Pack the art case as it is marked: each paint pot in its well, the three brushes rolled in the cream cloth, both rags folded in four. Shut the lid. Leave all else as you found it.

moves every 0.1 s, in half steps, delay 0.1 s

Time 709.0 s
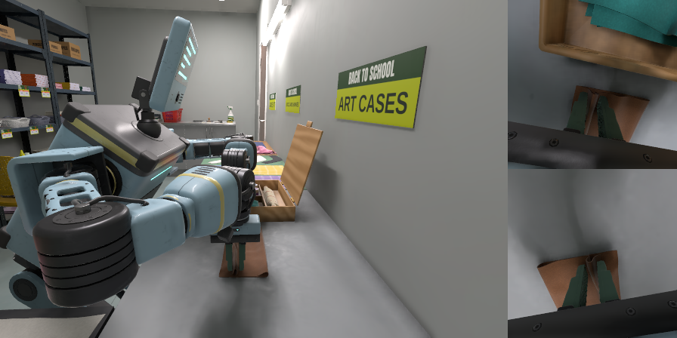C513 R489596391499600505400500493016e451543321 L487597447500600496600500507016e490542525

R503502500 L501502499
R501504501 L500506500
R500508500 L500508500
R500508500 L500508500
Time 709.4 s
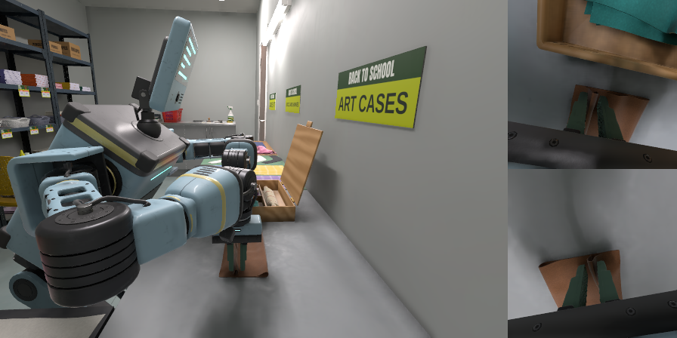C513 R490597391499600505400500493016e451543322 L487597446500600496600500507016e490543525

R501506499 L500506500
hold
hold
hold
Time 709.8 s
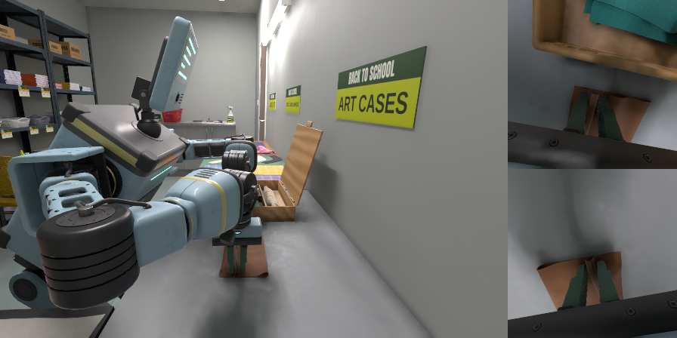C513 R490598391499600505400500493016e451544322 L487599446500600496600500507016e490543525

hold
R499502501 L500502500
R499504501 L500504500
R500504500 L500504500
R500504500 L500504500
R497504500 L499504499
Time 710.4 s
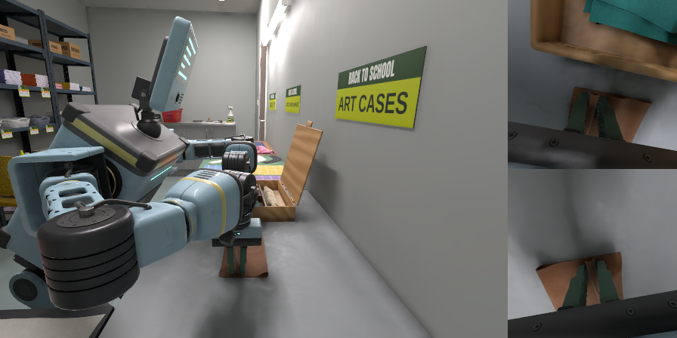C513 R490599391499600505400500493016e451544322 L487599446500600496600500507016e490544525

R496504499500500500506 L497504500500500500506
R494504500 L497504500
R494504500499500501506 L497504500501500501506
R493504499 L494504500
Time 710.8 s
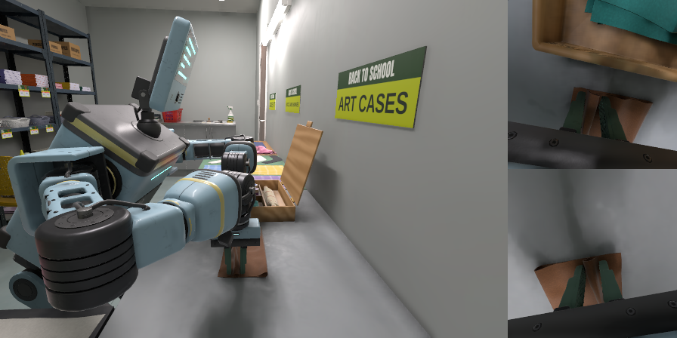C513 R489599391500600505400500493027e451544321 L487599446501600496600500507027e490544525

R493504499500500500507 L494504500500500500506
R492504500
R493504499501500501506 L497502500500500500507
R496504499
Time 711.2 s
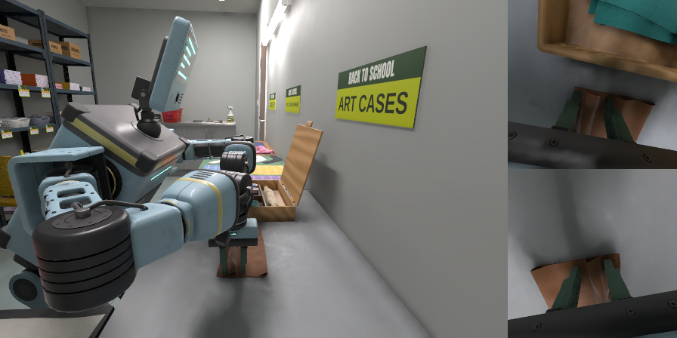C513 R488599391500600505400500493040e450544321 L486599446500600497600500507040e490544525

R497504500 L499502499
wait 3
R499498499 L500496500
R499492499 L500490500
R499484499 L499482499500498500500
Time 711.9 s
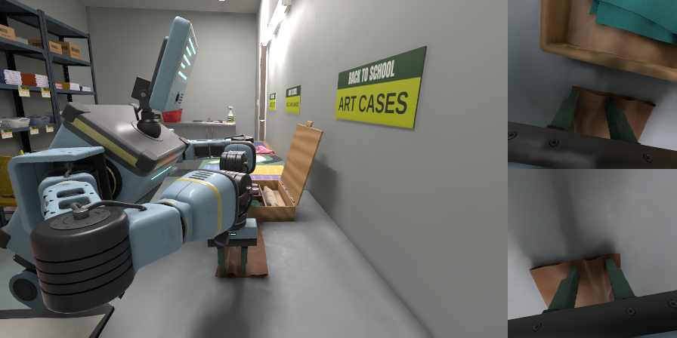C513 R487599391499600505400499493040e450544321 L485599446500600497600500507041e490544525

R499476499 L499476499500496500527
R500472494503500500500 L503472494500490500500
R501472490506500500500 L504474490500482500500
R504476484507500499500 L504476484500474500500
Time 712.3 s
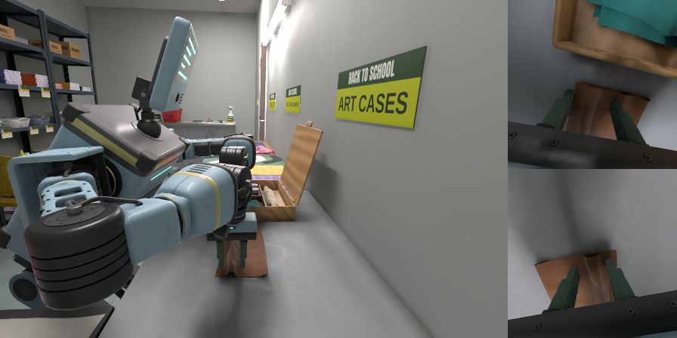C513 R487594391499600506400499493040e449543320 L485594446500600497599500511062e490541524

R504476482508500500500 L505476483500468500500
R504476482510500501500 L507476482500466500500
R504478482510500501500 L507478482500466500500
R505478480510500501500 L507478482500466500500
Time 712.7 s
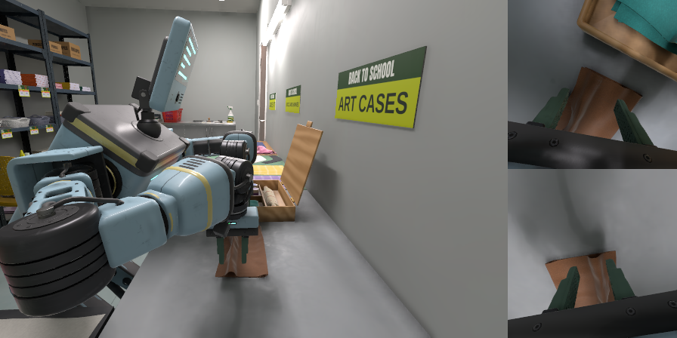C513 R488589387499599513400500493040e444542317 L487589442501600497595500533068e490538520

R505478480510500501500 L505480483500468500500
R504480482511500500500 L505484483500466500500
R507482482511500500500 L505486480500466500500
R507484482508500500500e491502497 L505490480500466500500e497484483
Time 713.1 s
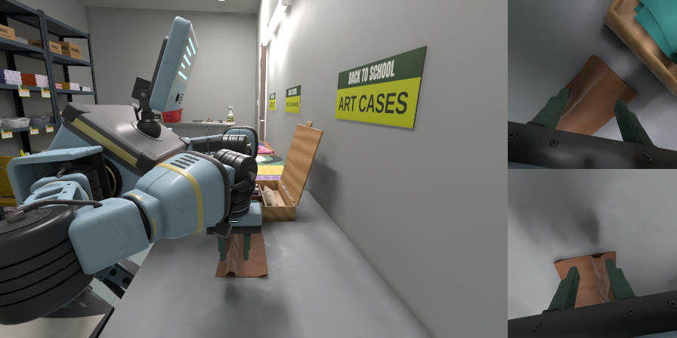C513 R489584383498598521400500493040e439542314 L488584438501600497583500556068e490535516

R507484482508500500500e483498492 L507494482500466500500e497482483
R505484480508500500500 L505494483499466501500
R507484479508500500500 L505494483499466501500
R507486482510500501500 L505496483499466501500
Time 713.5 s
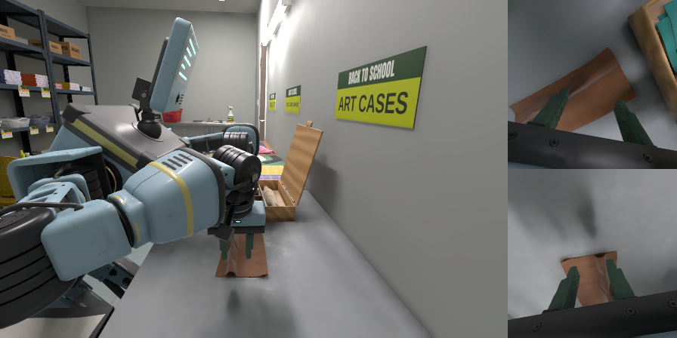C513 R491580378498596527400500493040e435542312 L489582434501600498565501576068e489532512

R508486480510500501500 L507496482499466501500
R505486480508500500500 L507494482500466500500
R505484480508502500500 L507494482500466500500
R505484480508500500500 L507494482499466501500
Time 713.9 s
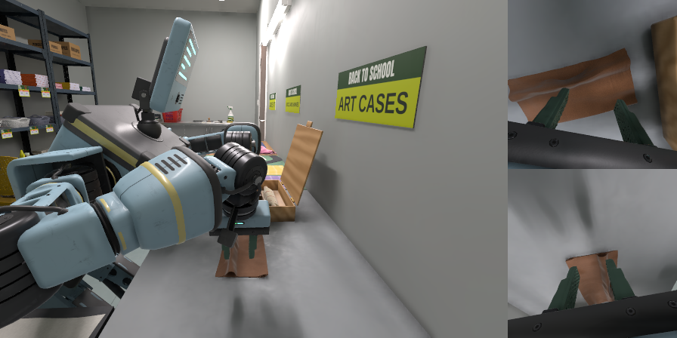C513 R492577374498594534400500493040e432542311 L491581430501600498543502590068e489531508

R508484480508500500500 L505494483499466501500
R508484480510500501500 L504494482499466501500
R505486480509500503500 L505494483499468501500
R507486482507500501500 L505496483500468500500e494486483
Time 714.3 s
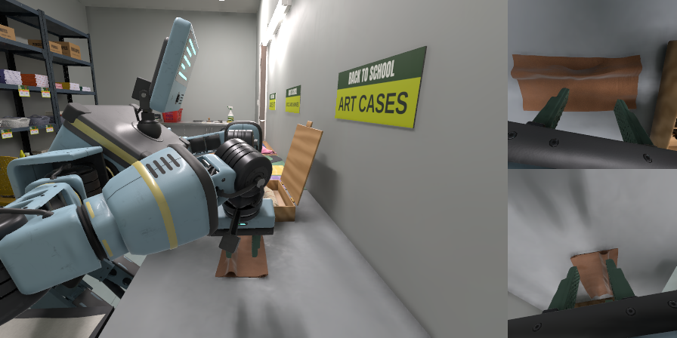C513 R494573370497591541400500493040e430543310 L492580426500600497518503598068e488531504

R507486484507500499500 L505496483500470500500
R504488487506500500500 L504496487499478501500
R503494491504500501500 L503496491499486501500
R503498497
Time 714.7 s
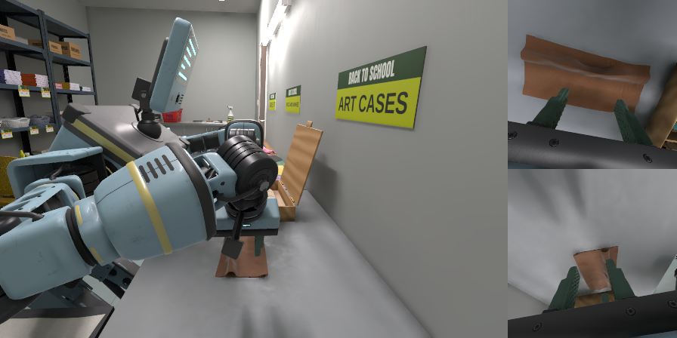C513 R495570366497589546400500493040e429543310 L493579422500600497496503600068e487529501

L500500500500498500500
hold
hold
R499502504499500499480 L500502503501506499460
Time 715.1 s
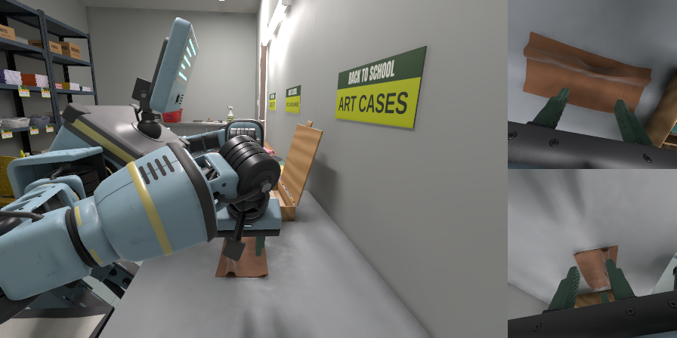C513 R495570366496588547400500493040e429543310 L493579422500600497493503600068e487529500

R497504511497500500500 L500502503500512497460
R496508518497500500500 L499504504500522497460
R496512527494500500500 L496504507500528497468
R496514530493500499500 L494506509499534496500
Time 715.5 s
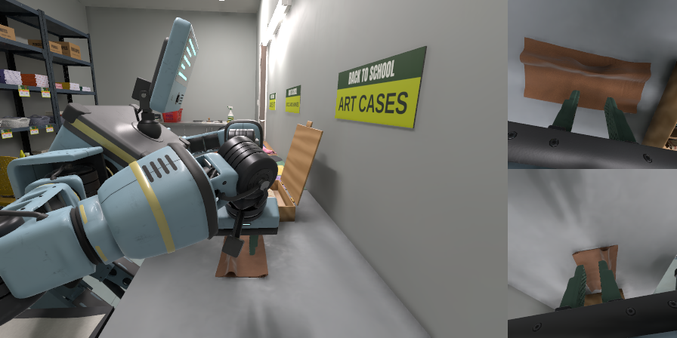C513 R495571369497589545400500493020e430543310 L493580423501600497505503600031e487529501

R495514531493500499500 L497506509499536496500
R495514531494500500500 L497506509501536496500
R495514531494500500500e514492505 L497506509501534496500
R493514533493500499500 L496506510499536496500
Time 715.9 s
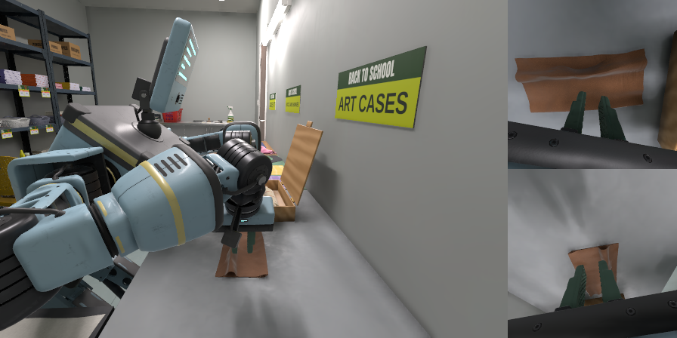C513 R493575376497592540400500493020e433543311 L492581425504600496532503595020e488531504

R493512533493500499500 L496506510499536496500
R496512533492500500500 L497506509501534496500e502502513
R498512531493500499500 L496506507501534496500e500496511
R495514531494500500500 L496506507499536496500
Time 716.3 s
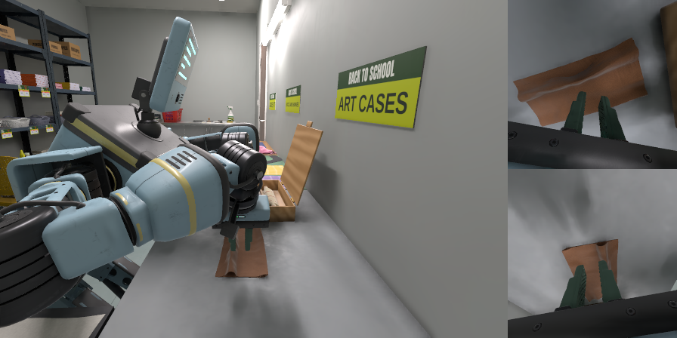C513 R492577383498594534400500493020e436542313 L491582427506600494556501583020e489532506

R493516533494500500500 L494508509499536496500
R493516535493500499500 L496510507500536497500
R493518535492500500500 L496512504499536499500
R493520535493500501500 L496514504499534499500
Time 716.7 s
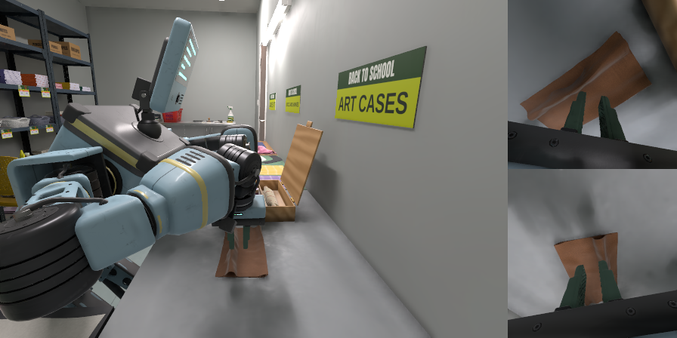C513 R491581390499596529400501493020e441542316 L490584428507599492577500564020e489533509

R495522537494500500500 L496516504499534499500
R493522535493500499500e529492519 L497516503497536500500
R493522535493500499500 L496516501497536500500
R495520537494500500500 L494516503499536499500
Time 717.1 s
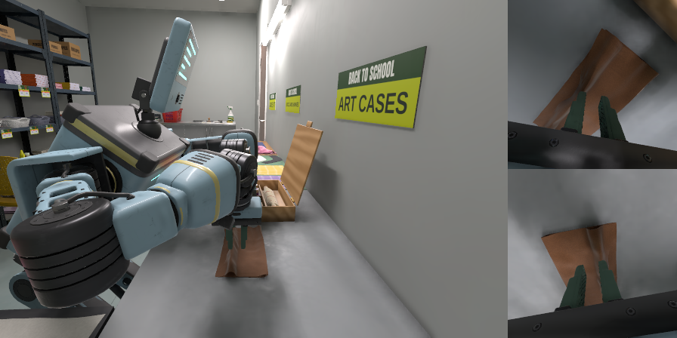C513 R489586398499597524400500494020e448541320 L490587429505599488591500541020e490537512

R492520537494500500500 L494516503499536499500
R493520535493500499500 L496516504497532500500e502512513
R495522531494500500500 L496516504497530500500e500506511
R496520521496500501500 L497518503499522499500e500508506
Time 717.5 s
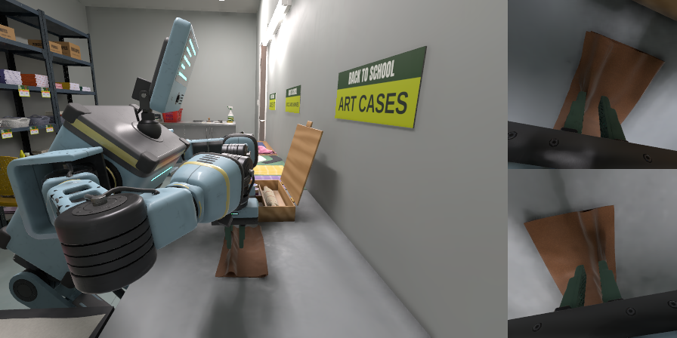C513 R488590406499598519400500494020e455541325 L488591430502599485599500516020e490540514

R496518513497500500500 L497518500499512499500
R499520504 L499518501500506500500
R500518503 L501516501
R500516500 L501516499
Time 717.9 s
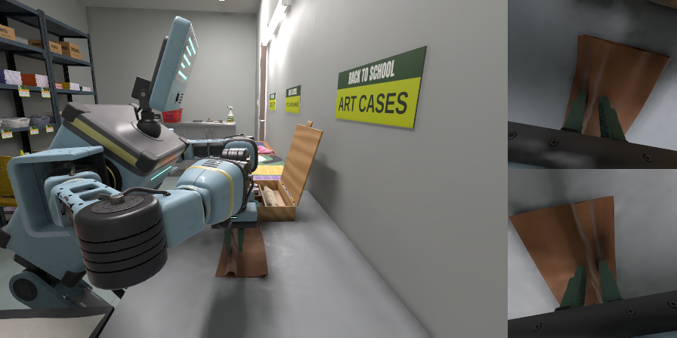C513 R487595408499598517400500494020e458542328 L488595430502599484600499506020e490542516

R500516500 L501516499
R501512499 L500512500
R501508499 L500508500
hold
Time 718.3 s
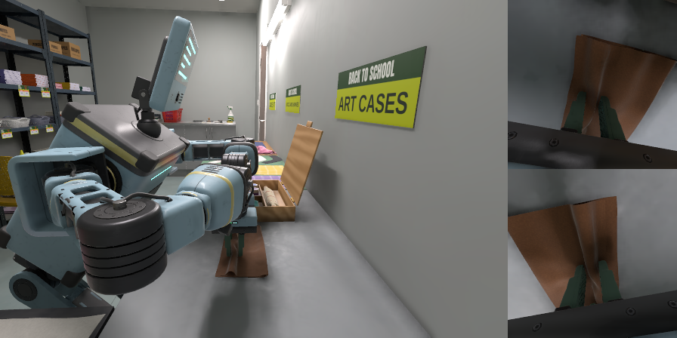C513 R488598408499598517400500494020e458544327 L488598430502599484600499507020e490544515

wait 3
R499502501 L500502500
R499504501
R500504500 L500504500
R500504500 L500504500
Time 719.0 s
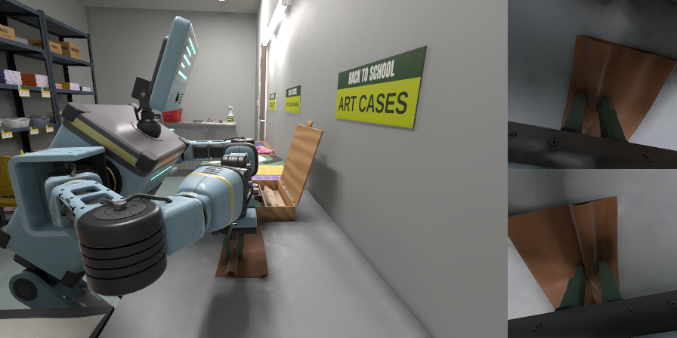C513 R487598408499598517400500494020e458544327 L488598430502599484600499507020e490544515

R499504501 L499504499
R496504501500500500505 L497504500500500500505
L496504499
R496502499500500500505 L496504499500500500505
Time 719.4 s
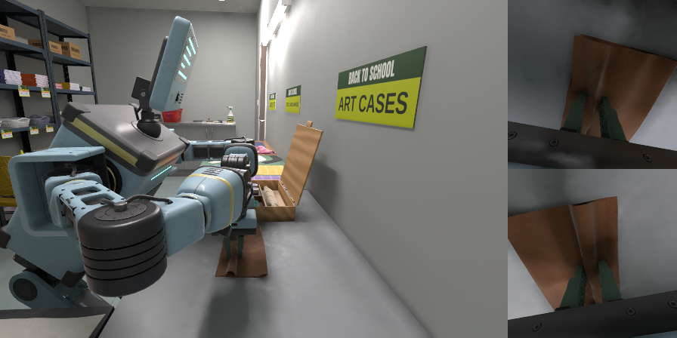C513 R487599409499598517400500494025e458544327 L488599430502599484600499507025e490545515

R494502500 L496504499
R494502500500500500505 L496504501500500500505
R494502500 L496504501
R496502499500500500504 L496504501500500500504
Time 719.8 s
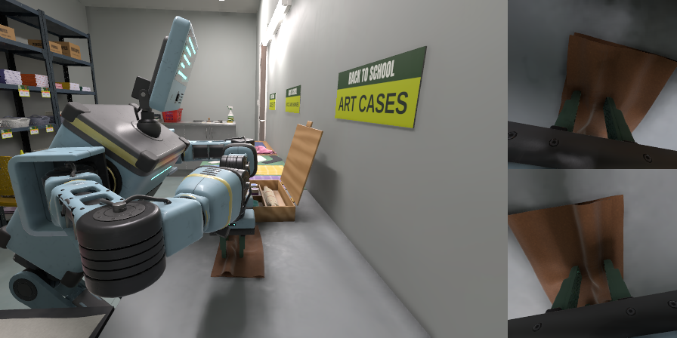C513 R486599409499598517400500494035e458544327 L487599430502599484600499507035e490545515

R496502499
L497504500
R500504500
hold
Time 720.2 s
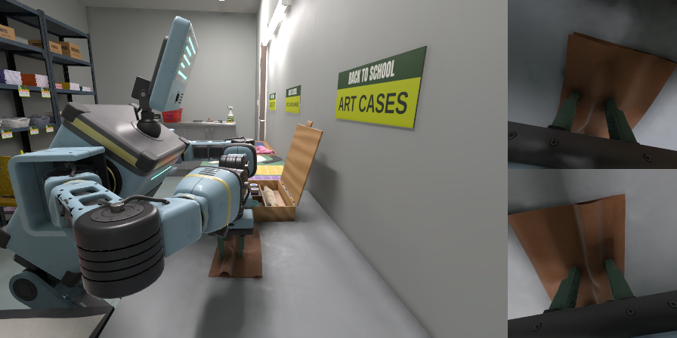C513 R485599408499598517400500494039e457545327 L487599430502599484600499507039e490545515

hold
R500498500 L500498500
R499492499 L499492501
R499484496 L499484501501500501500
R500476492 L499476501501498501529
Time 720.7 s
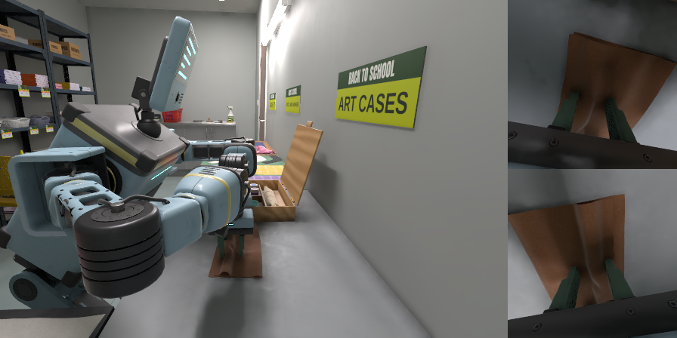C513 R485598408499598517400500494039e457544327 L486598430501599484600500507039e490545515

R503472483503500500500 L500476500501494501500
R505470474506500500500 L501478499503488500500
R507472465507500501500 L503478497503482500500
R505474458507500501500 L506480497504478501500
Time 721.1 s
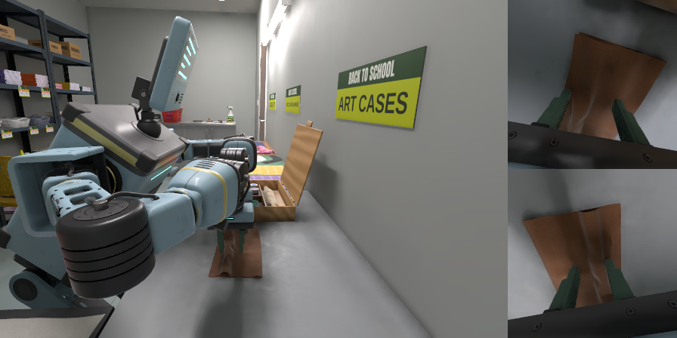C513 R486592405499598519400500493039e454543324 L486593430501599486599500512068e490542515

R505474455508500500500 L506482497504478501500
R505476458508500500500 L504482496504478501500
R507478462508500500500 L506486494504474501500
R507482467507500501500 L506490494503470500500
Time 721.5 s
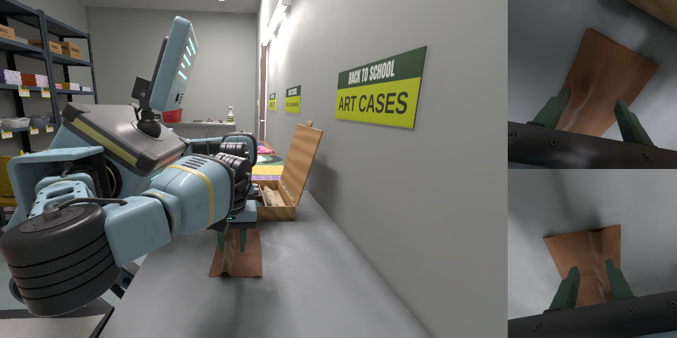C513 R487586395499597526400500494039e445543318 L488589429502599489596501528068e490539512

R507484470506500500500 L504494493501468501500
R507486473506500500500 L504496493501468501500
R507488476504500501500 L503496491501466501500
R507488476504500501500 L504498490501466501500e497486486
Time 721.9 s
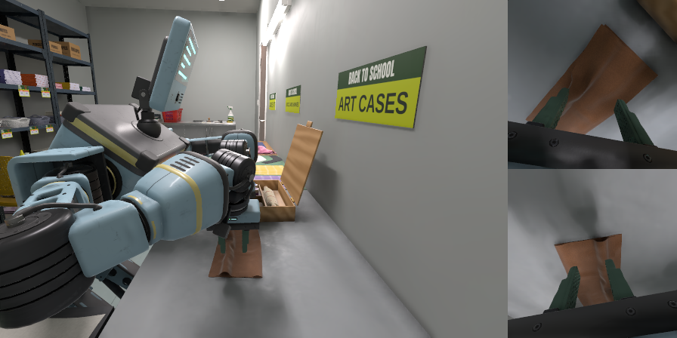C513 R488583389498595531400500493039e439543314 L489587428504600492586501550068e490537509

R507486476506500500500 L504498490501466504500
R507486476506500500500 L503496491500466503500
R508488474506500500500 L503496491501466501500
R508486474506500500500 L503496491501466501500
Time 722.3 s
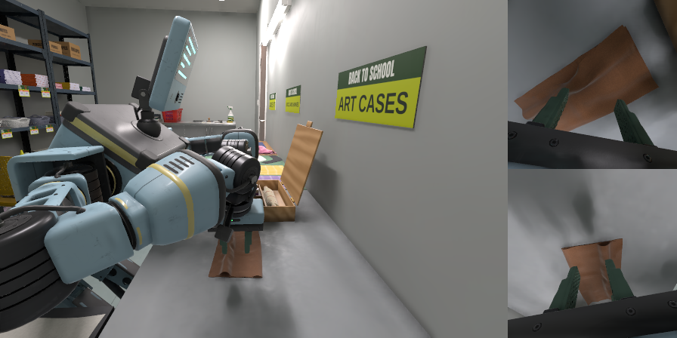C513 R490580383498594535400500493039e436543313 L489587426503600494570502571068e489535506

R507486476506500500500 L503496491500466503500
R507486476504500501500 L504496490500466503500
R507486476504500501500 L504498490501468501500
R508486474506500500500 L503498491501468501500
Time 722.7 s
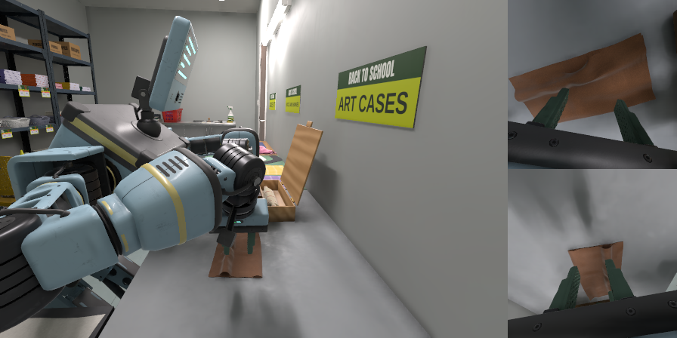C513 R492577378497592539400500493039e433543311 L490586424503600495549503587068e489534503

R507488476506500500500 L503496491500466503500
R507488476506500500500 L503496491500466503500e497490486
R507486476506500500500e490496496 L503496491503466503500e497488486
R507486476 L503496491501466501500e497492486
